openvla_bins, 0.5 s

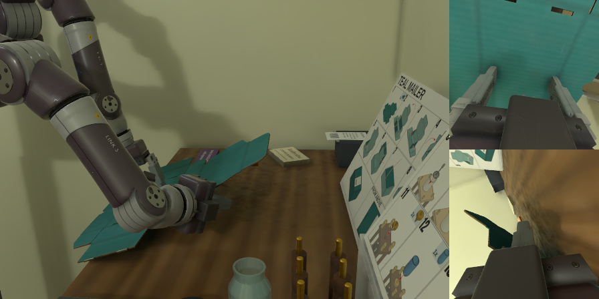R -5 104 818, 55 8 83, -27 96 9, 0. L -191 105 981, 36 90 25, -92 30 24, 94. Base. Camera 1225, -4 -95 -31

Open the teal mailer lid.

124 119 127 129 131 116 0 133 133 129 134 117 162 255 128 128 128
